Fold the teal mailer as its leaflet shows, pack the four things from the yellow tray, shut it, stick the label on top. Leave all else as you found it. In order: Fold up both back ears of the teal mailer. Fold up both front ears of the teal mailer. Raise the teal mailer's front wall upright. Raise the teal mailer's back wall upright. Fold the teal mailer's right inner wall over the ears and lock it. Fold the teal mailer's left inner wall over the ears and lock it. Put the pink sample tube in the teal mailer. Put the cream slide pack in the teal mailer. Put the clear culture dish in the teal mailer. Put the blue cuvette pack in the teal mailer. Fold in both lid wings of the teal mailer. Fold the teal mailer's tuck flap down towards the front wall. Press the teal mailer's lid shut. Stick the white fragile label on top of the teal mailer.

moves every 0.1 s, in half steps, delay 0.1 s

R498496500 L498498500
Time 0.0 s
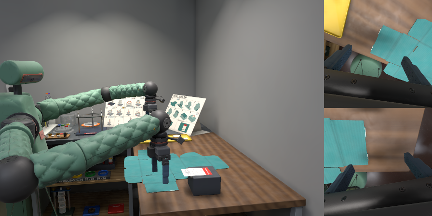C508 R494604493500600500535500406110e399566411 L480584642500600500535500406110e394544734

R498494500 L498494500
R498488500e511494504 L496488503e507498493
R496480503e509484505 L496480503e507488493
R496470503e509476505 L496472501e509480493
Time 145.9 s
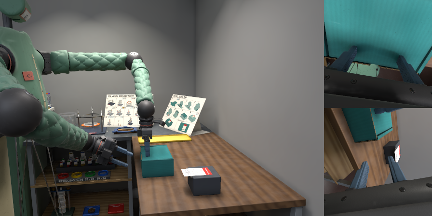C508 R462598524589543510543410505037e407522407 L478603566500600500511500401089e450487674

R574498440502502488500e478480478
R592502463500502487500e503492499
R601508474500502487495e517502512
R599510480502502488500e527504521
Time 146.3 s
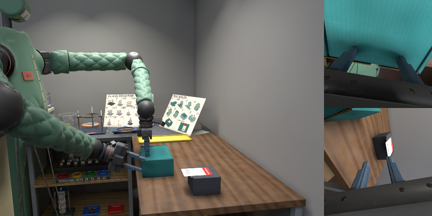C508 R479598511593535509535406504032e400517400 L477603566500600500511500401089e450488674

R604508479502502488500e530506524
R601506480500502487500e531510527
R595506480500500487500e529516528
R558504489e520514521
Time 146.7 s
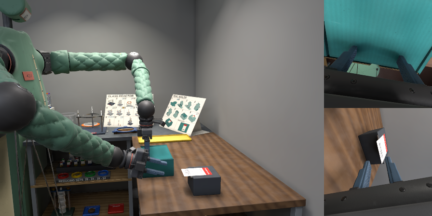C508 R502601506596526509526404503032e404518404 L477603566500600500511500401089e450487674

R515498499501500498497e513506513
hold
R495496503
hold
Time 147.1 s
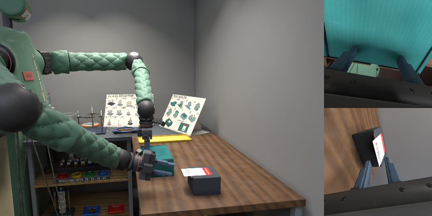C508 R507601505597524509524403503029e406519406 L478603566500600500511500401089e450487674

hold
hold
R528504505500500494496 L501460503
R554512507500500487500 L512426502500500500482e497466501
R552510509501500490500e532526538 L540428500
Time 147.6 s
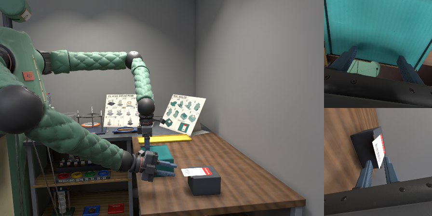C508 R512602506597521509521402503025e407520407 L478598566500600500511500401089e450486675

R538504506e526508530 L566448496500500500464
R530496505501500498500e523504526 L582458495
R522502505500500500475e518510521 L583472497500500500482
R514496502e514506515 L587468497
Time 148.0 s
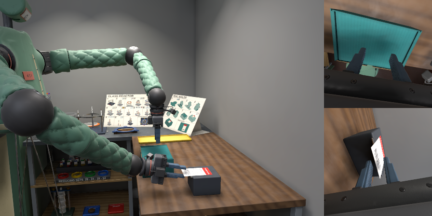C508 R520604506598518509518402502015e412523412 L493588565500600500511500401043e450479673

L581470497
R501500503 L549482499
L514494502
hold
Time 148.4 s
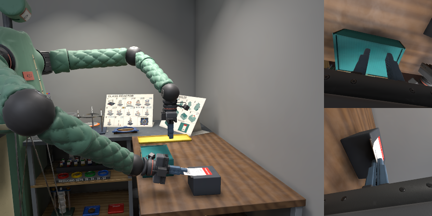C508 R521604506598517509517402502000e412523412 L507583564499600500511500401035e452479669

hold
hold
hold
R493464502498500512500
R482428503498500520500e500438481
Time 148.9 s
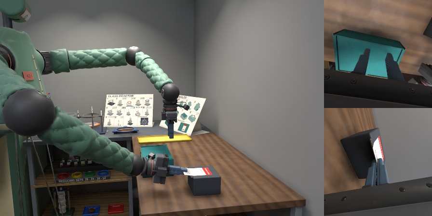C508 R521603506598519509519402502000e412523412 L507583565500600500511500401035e452479669

R462416507498500514500e493438477
R443424515498498506500e488458479
R429444530e491484489
R425466549501498498500e503504503
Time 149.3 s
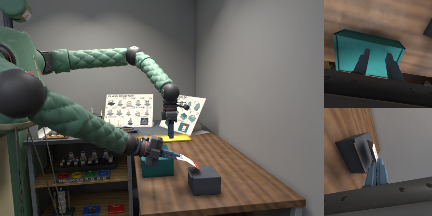C508 R512587508596527509527404503000e409510406 L507583565500600500511500401035e452479669

R426482560501496498500e513516517
R427490569e524516525
R437496576501498498500e534524536
R449498586e545532550
